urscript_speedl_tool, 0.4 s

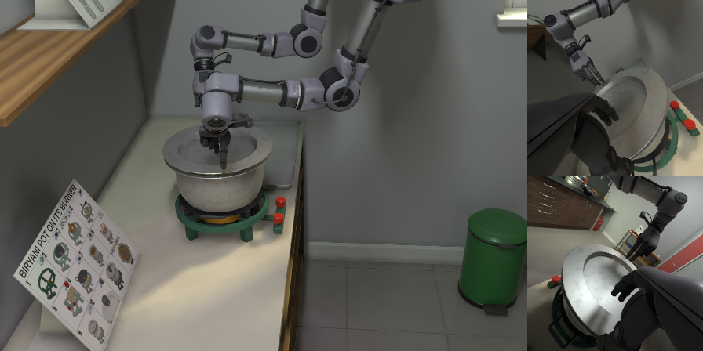R -186 806 1752, -2 100 -5, 15 -5 -99, 64, tips 15 7 124, 24 86 126, 5 86 126, -11 40 66, -27 38 59. L -143 807 1478, -3 100 5, 16 5 -99, 64, tips 15 -7 124, 24 -86 125, 5 -86 125, -11 -40 66, -27 -38 59. Base. Camera 1122, -2 51 86, 100 4 0

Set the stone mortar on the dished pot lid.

speedl(in_tool([-0.003, -0.115, -0.049, 0.04, -0.12, 0.52]), a=5) # right
rq_move(36) # right
set_thumb([0.000, -0.023, 0.000]) # right
set_index([0.002, 0.025, 0.000]) # right
set_middle([0.000, 0.027, -0.001]) # right
set_ring([0.000, 0.000, 0.000]) # right
set_little([0.000, 0.000, 0.000]) # right
speedl(in_tool([0.021, 0.042, -0.089, -0.10, -0.17, -0.12]), a=5) # left
rq_move(84) # left
set_thumb([0.000, 0.000, 0.000]) # left
set_index([0.000, 0.000, 0.000]) # left
set_middle([0.000, 0.000, 0.000]) # left
set_ring([0.000, 0.000, 0.000]) # left
set_little([0.000, 0.000, 0.000]) # left
set_base([0.000, 0.000, 0.000])
